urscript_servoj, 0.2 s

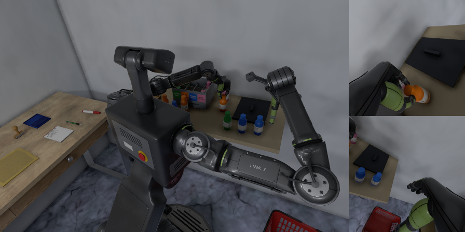R joints 130 84 -90 126 -88 92 -139, 364 -340 263, 1 0 -100, 100 0 1, 96, tips 15 -12 123, 21 106 124, 4 106 125, -13 107 122, -28 104 102. L joints 73 17 -61 90 44 -87 46, 573 19 104, 0 0 -100, -97 23 0, 13, tips 15 -26 124, 15 -64 126, 7 -43 74, -10 -40 66, -22 -39 59. Torso joints 406. Base. Camera -358 -537 797, 55 58 -60, 66 -74 -10
servoj([2.2756, 1.4744, -1.5667, 2.1965, -1.5333, 1.6082, -2.4190]) # right
rq_move(0) # right
set_thumb([0.015, -0.012, 0.123]) # right
set_index([0.021, 0.106, 0.124]) # right
set_middle([0.004, 0.106, 0.125]) # right
set_ring([-0.013, 0.107, 0.122]) # right
set_little([-0.028, 0.104, 0.102]) # right
servoj([1.2686, 0.3031, -1.0581, 1.5625, 0.7682, -1.5233, 0.7977]) # left
rq_move(221) # left
set_thumb([0.015, -0.026, 0.124]) # left
set_index([0.015, -0.064, 0.126]) # left
set_middle([0.007, -0.043, 0.074]) # left
set_ring([-0.010, -0.040, 0.066]) # left
set_little([-0.022, -0.039, 0.059]) # left
set_torso([0.406])
set_base([0.000, 0.000, 0.0000])

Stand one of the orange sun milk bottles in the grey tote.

rq_move(255) # left
set_thumb([0.016, -0.034, 0.122]) # left
set_index([0.017, -0.054, 0.123]) # left
set_middle([0.007, -0.043, 0.072]) # left
set_ring([-0.010, -0.040, 0.064]) # left
set_little([-0.021, -0.039, 0.058]) # left
set_base([0.000, 0.000, 0.0001])
